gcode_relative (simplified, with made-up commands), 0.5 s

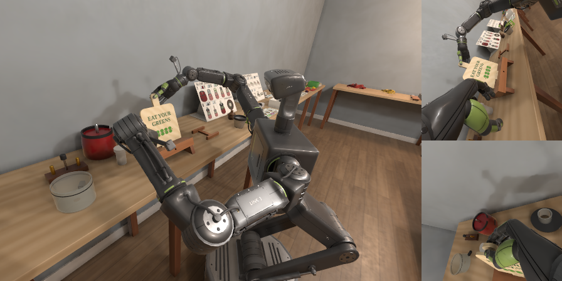R 582 -220 283, 37 86 -36, 73 -51 -46, 5, tips 16 36 124, 22 54 124, 4 57 124, -12 58 121, -27 53 108. L 512 114 173, 23 -25 -94, 13 96 -23, 50, tips 15 -14 124, 23 -79 126, 6 -79 125, -10 -40 66, -21 -39 60. Base. Camera 297 710 548, -1 -89 -45, -100 -4 8

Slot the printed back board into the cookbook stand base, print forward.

T1 G91 G1 X-1.6 Y2.1 Z-10.8 A0.2 B0.6 C0.0 S0.0
T2 G91 G1 X0.0 Y0.0 Z0.0 A0.0 B0.0 C0.0 S50.6
